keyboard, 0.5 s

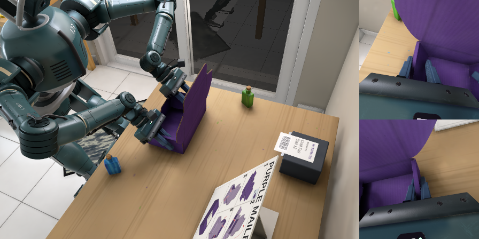R -101 821 622, 65 70 -29, -41 -1 -91, 9. L -25 802 804, 65 69 -30, -40 -2 -92, 34. Base. Camera 852, -7 74 66, 100 9 0

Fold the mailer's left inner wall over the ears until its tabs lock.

R> x2 L> d5 f7 w9 i1 x18
